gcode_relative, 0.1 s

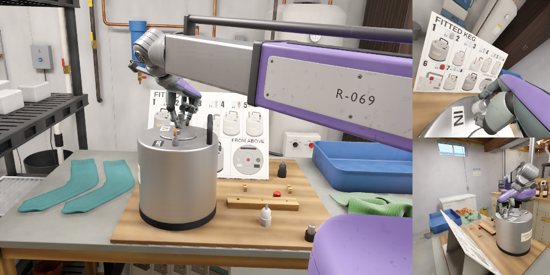R 620 458 245, 1 1 -100, 82 -57 0, 16, tips 10 32 121, 25 61 122, 7 65 123, -8 29 69, -16 30 59. Base. Camera -218 324 490, 94 7 -32, 8 -100 3

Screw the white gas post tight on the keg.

G91 G1 X-0.4 Y-0.5 Z0.6 A-0.1 B0.1 C-1.6 S0.7
M100 (middle) -0.3 -0.8 -0.9
M100 (ring) 0.1 0.2 -0.9
